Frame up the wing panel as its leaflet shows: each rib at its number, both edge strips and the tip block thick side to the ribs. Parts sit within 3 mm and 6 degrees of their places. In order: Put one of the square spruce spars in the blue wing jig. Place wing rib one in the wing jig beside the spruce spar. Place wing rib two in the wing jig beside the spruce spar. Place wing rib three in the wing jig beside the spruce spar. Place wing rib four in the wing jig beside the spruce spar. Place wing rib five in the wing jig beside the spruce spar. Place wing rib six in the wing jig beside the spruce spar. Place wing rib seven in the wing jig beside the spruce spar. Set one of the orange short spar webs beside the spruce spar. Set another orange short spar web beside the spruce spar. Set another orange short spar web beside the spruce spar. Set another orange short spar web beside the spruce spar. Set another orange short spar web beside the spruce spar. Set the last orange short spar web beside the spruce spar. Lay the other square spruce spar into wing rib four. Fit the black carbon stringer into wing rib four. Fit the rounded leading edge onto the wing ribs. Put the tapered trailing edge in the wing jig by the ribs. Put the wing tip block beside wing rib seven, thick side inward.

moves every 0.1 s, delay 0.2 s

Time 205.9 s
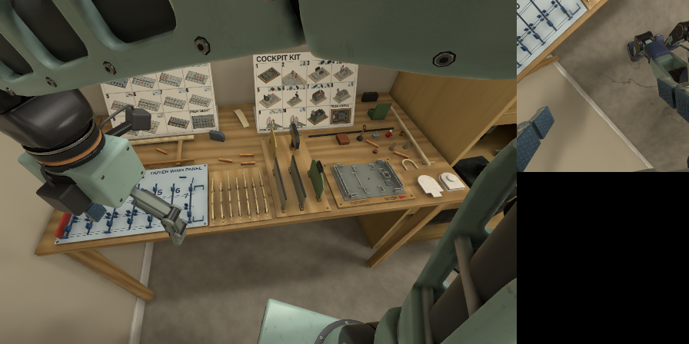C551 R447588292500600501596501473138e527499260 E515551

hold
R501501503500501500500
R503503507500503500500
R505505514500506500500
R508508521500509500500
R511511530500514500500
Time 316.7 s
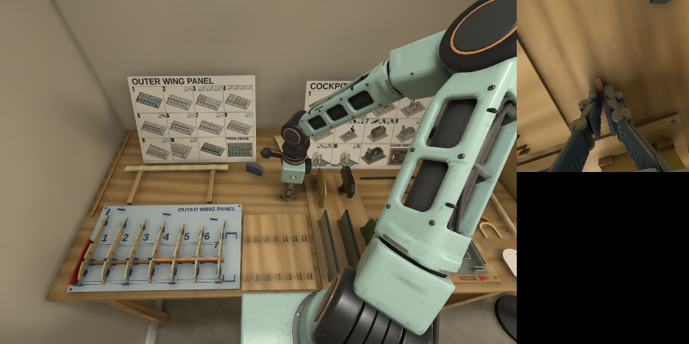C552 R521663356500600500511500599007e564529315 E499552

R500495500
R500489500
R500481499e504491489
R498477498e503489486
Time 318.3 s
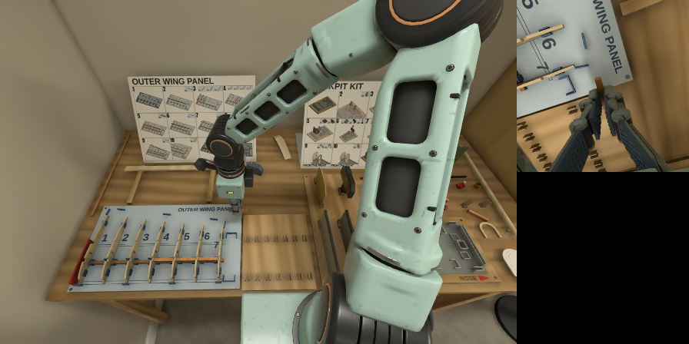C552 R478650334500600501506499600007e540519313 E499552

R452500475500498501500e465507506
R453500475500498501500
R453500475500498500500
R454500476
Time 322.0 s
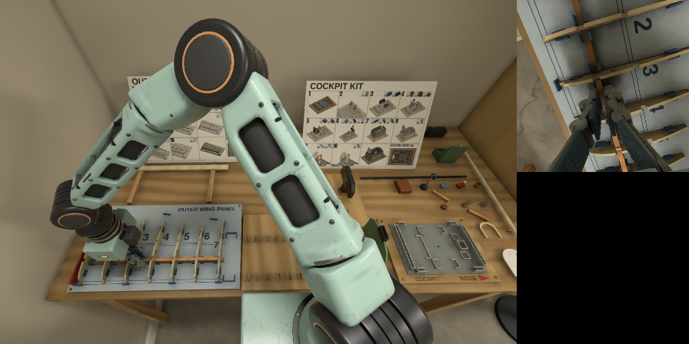C552 R416658302499600501500499600007e486537316 E499552

hold
R500499500
R500495500
R500489500500500500503
R500479501
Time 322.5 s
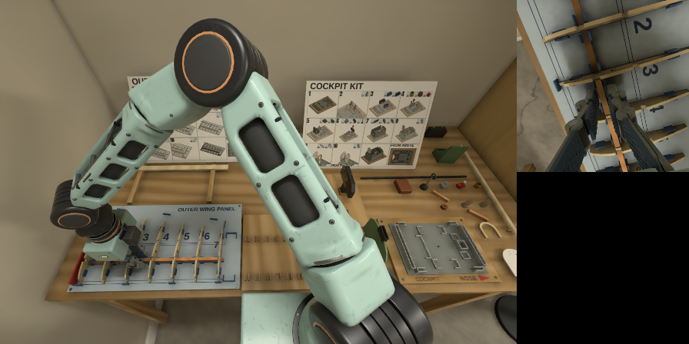C552 R416658302499600501500499600015e486537316 E499552

R502469501
R507459502
R515454503499501500500
R527457506499503499500e537473492
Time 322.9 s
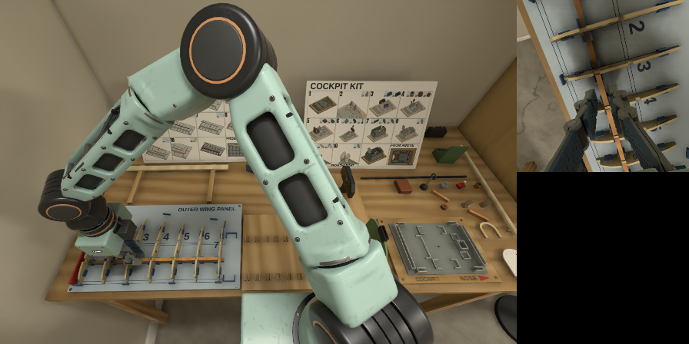C552 R417649302499600501500499600018e490532314 E499552

R538464509500504499500e543473491
R546475511500505499500
R551485512500505499500
R553493513499506499500
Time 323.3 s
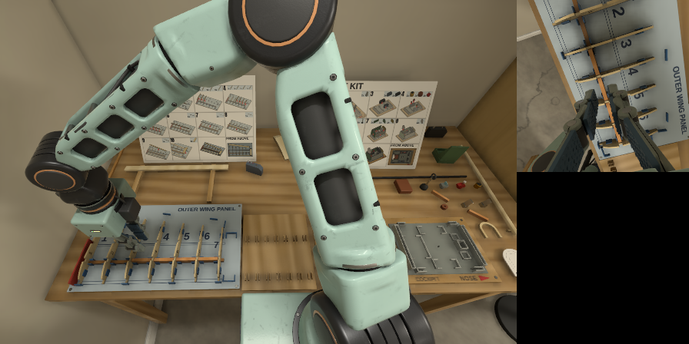C552 R428631305499600501504499600018e505519310 E499552

R554497513499506499500e542483482
R554499513499506499500e540486480
R554500513500506499500e537487477
R554501512500506499500
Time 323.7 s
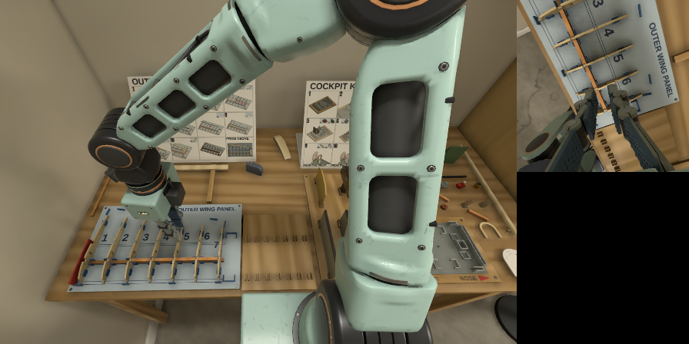C552 R451627310499600501512499599018e525510301 E499552

R553501512500506499500
R553500513499506499500
R554500513499506499500e535499479
R554500513500506499500e536502480
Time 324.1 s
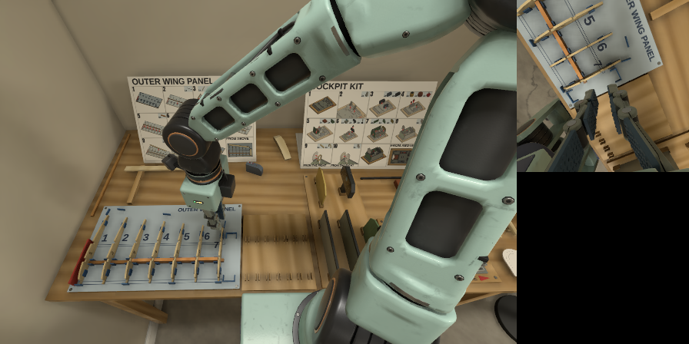C552 R474627315499600501521499598018e541504290 E499552

R555500513500506499500
R555500513500506499500
R554501512500506499500
R555500513500506499500
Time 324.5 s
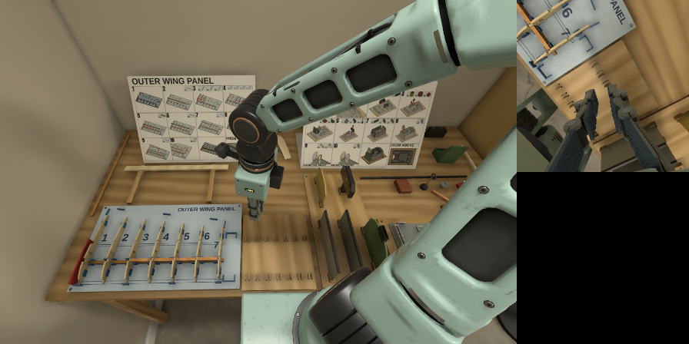C552 R498627321499600500529500596018e557505280 E499552

R554500513500505499500
R553500513500506498500
R554500513500506498500
R554500514500506499500
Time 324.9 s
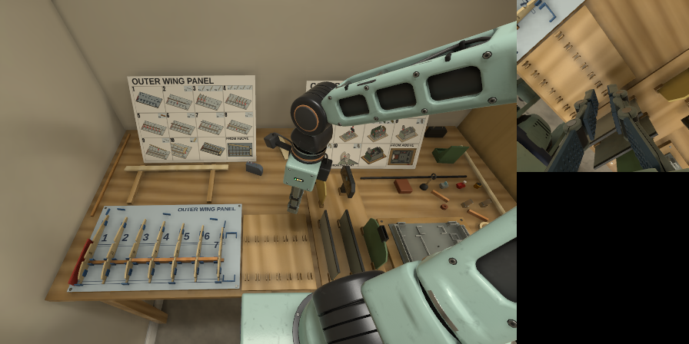C552 R522627326499600500537500593018e572509271 E499552

R555501514500506499500
R554501514501506499500
R554500513501506498500e516511490
R554500513500506498500
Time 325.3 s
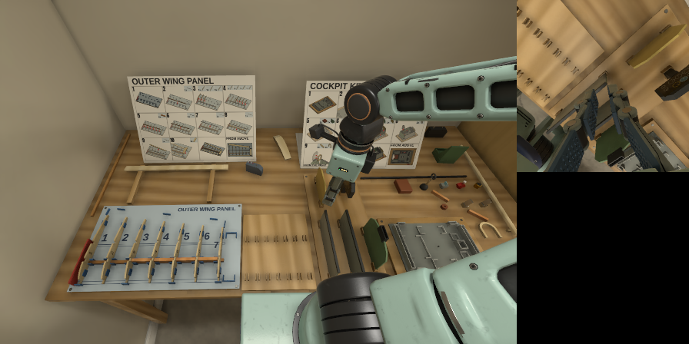C552 R546627331499600500545501589018e581513263 E499552

R554500513500506499500
R554500513500506499500
R554500514500506499500
R554501514500506499500e515515503
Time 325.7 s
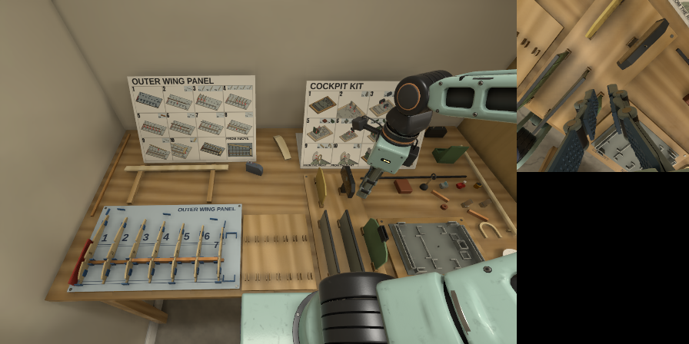C552 R570627336500600500553500585018e588519259 E499552

R554501514500506499500e516516504
R554500513500506499500e515516506
R554500513500506498500e514516508
R554501514500506498500e513517510
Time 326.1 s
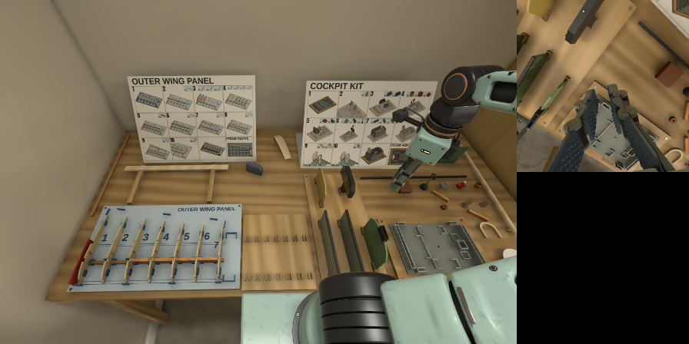C552 R594627342499600500561501580018e595526260 E499552

R553501514501505499500e512518512
R554501514501506499500e512520514
R554502513500506499500e512522517
R553504513500505499500e511523520
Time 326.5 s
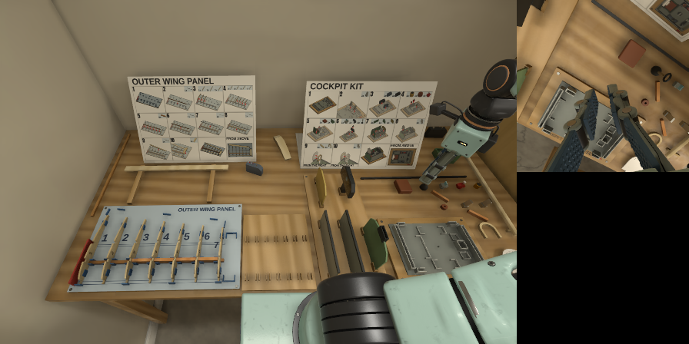C552 R617627347500600500567500574018e602534264 E499552

R551507514500505499500e510525522
R544512512501505498500e509525521
R533516509500504498500
R517516505
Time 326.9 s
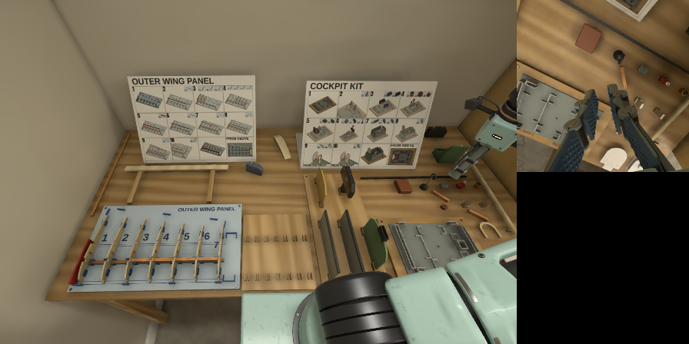C552 R638628351499600500573501569018e607545273 E499552

R505513503
R500508501501500499500
hold
hold
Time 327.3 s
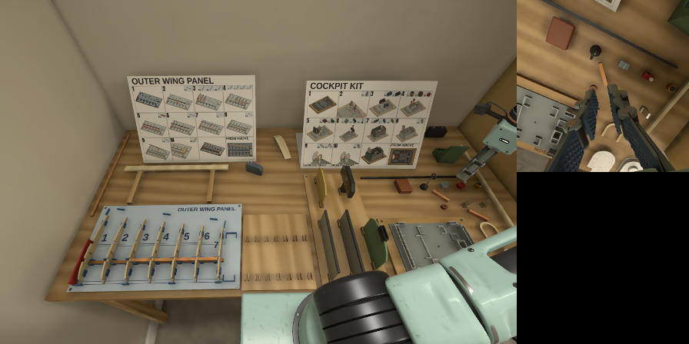C552 R650634354500600499576501565018e609552278 E499552

hold
hold
R500504500
R500511500
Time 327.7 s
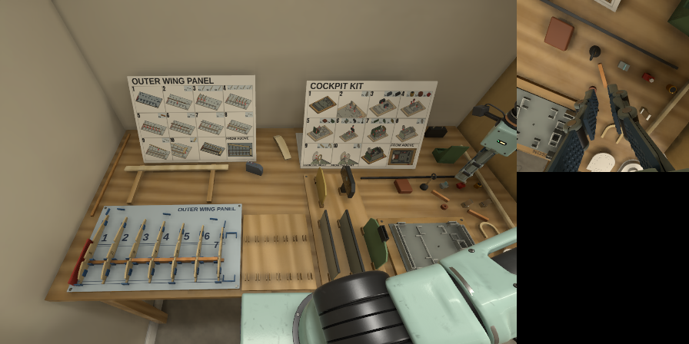C552 R650635354500600500576500565018e609552277 E499552

R500521500
R500529501500501500500
R500535501
R500535500e506517501
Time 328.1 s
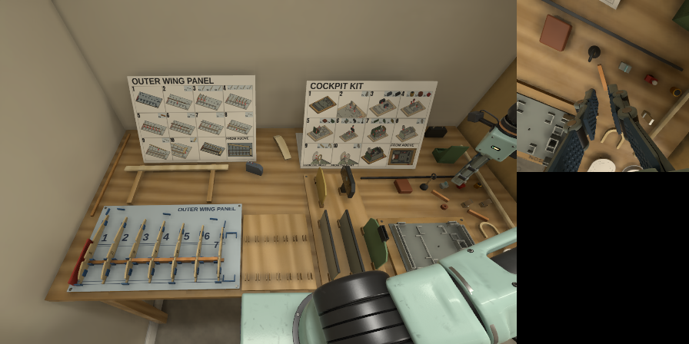C552 R650642354500600500576500565018e610553278 E499552

R499531499e506516500
R500525499e504512500
R500520500e503511501
R500516500
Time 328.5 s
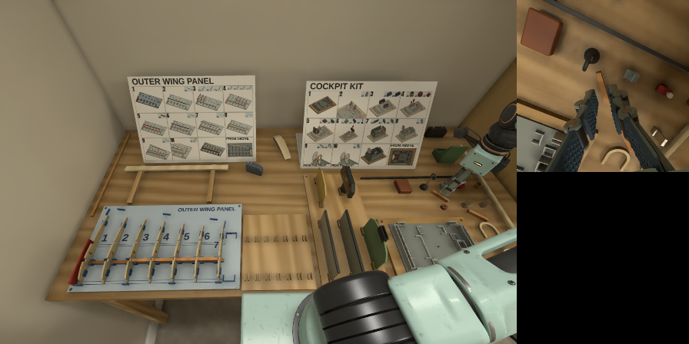C552 R650656354500600500576500565018e612561279 E499552

R500511500
R500507500
R500504500
hold
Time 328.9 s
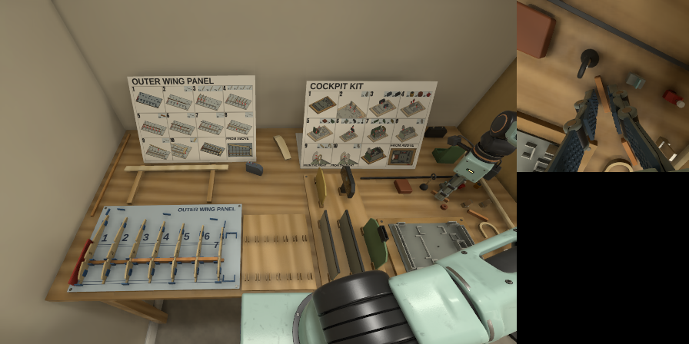C552 R650662354500600500576500565018e613565279 E499552

hold
R500500500500500500482
hold
hold
hold
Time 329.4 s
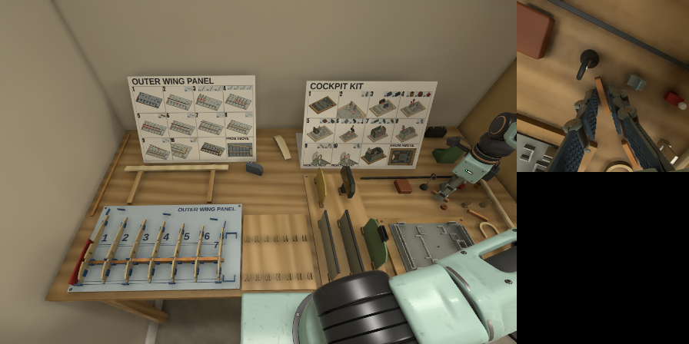C552 R650663354500600500576500565015e613565279 E499552

hold
hold
hold
hold
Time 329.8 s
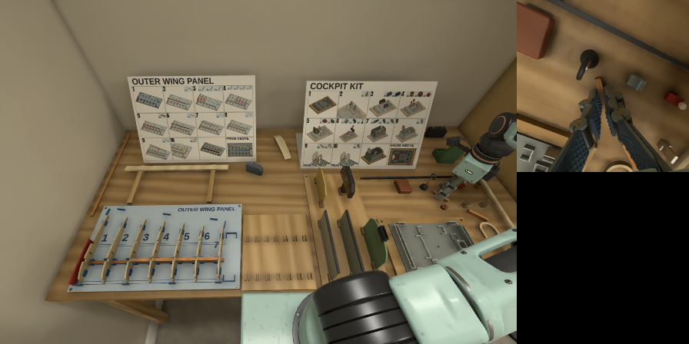C552 R650663354500600500576500565007e613565280 E499552

R500494500
R500487500
R500477500
R500467500
R498456500
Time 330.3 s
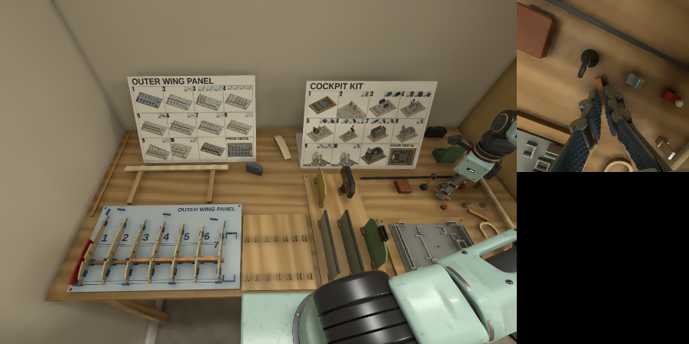C552 R650660354500600500576500565007e613563279 E499552

R495451498e493476493
R486460493e494476487
R475474489e493475482
R463484484500499500500e491472477
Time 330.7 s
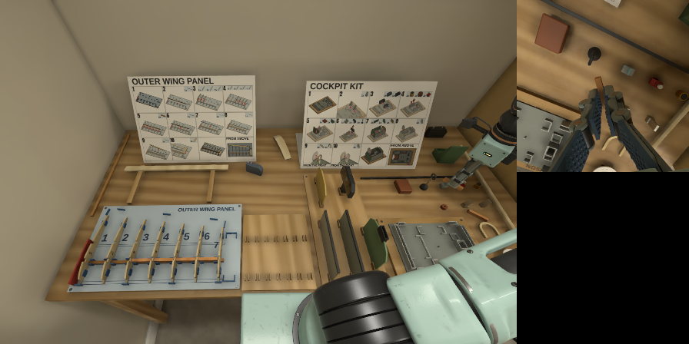C552 R649642354501600500576499565007e610554277 E499552

R453490480e489471474
R450492478500499501500e487472475
R449493478e485473477
R448493478499498502500e484474480
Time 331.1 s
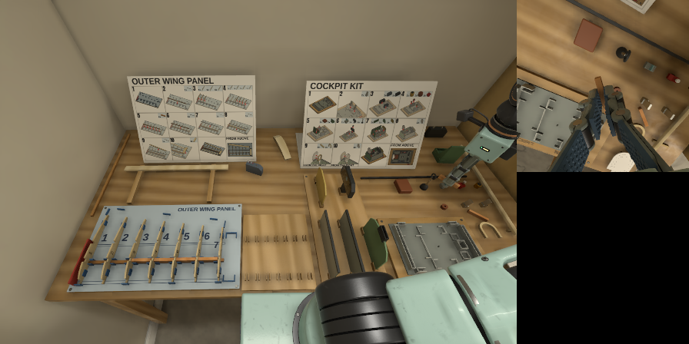C552 R636634349502600501576498565007e606541267 E499552

R449493479499498501500e483476482
R449494480499497501500e482478484
R447494482499496502500e481479487
R447493485500494502500e482481490
